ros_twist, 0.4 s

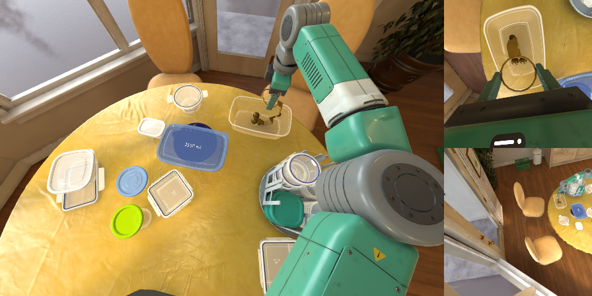R 641 -88 191, 0 0 -100, -100 5 0, 72. Base. Camera 255 11 616, 35 7 -93, 20 -98 0

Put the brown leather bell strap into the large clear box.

twist: {linear: {x: 0.000, y: -0.022, z: -0.127}, angular: {x: -0.29, y: 0.02, z: 0.00}}
gripper: {position: 0.060}
cmd_vel: {linear: {x: 0.000, y: 0.000}, angular: {z: 0.000}}
